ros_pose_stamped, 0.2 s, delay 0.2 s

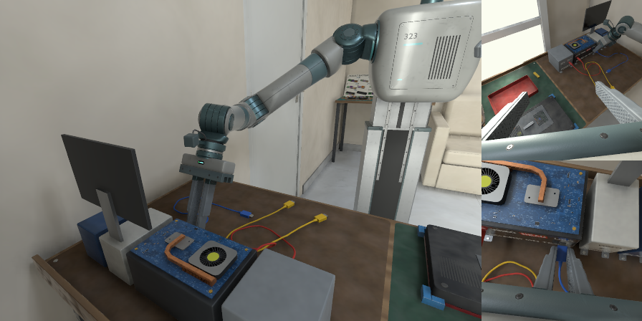R 724 -551 60, 43 -9 -90, -21 -98 0, 19. L 551 30 406, 51 -58 -64, -68 -73 12, 128. Base. Camera 1118 -269 400, -87 -35 -36, -35 93 -5
right_pose: {position: {x: 0.7241, y: -0.5511, z: 0.0598}, orientation: {x: 0.969, y: -0.102, z: 0.225, w: 0.024}}
right_gripper: {position: 0.0186}
left_pose: {position: {x: 0.5505, y: 0.0298, z: 0.4064}, orientation: {x: 0.852, y: -0.308, z: 0.371, w: 0.205}}
left_gripper: {position: 0.1280}
base: {forward: 0.0000, left: 0.0000, turn_left: 0.000}

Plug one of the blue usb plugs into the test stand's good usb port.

right_pose: {position: {x: 0.7415, y: -0.5541, z: 0.0600}, orientation: {x: 0.968, y: -0.102, z: 0.228, w: 0.024}}
right_gripper: {position: 0.0001}
left_pose: {position: {x: 0.5509, y: 0.0303, z: 0.4062}, orientation: {x: 0.852, y: -0.308, z: 0.371, w: 0.205}}
base: {forward: -0.0004, left: 0.0001, turn_left: -0.001}
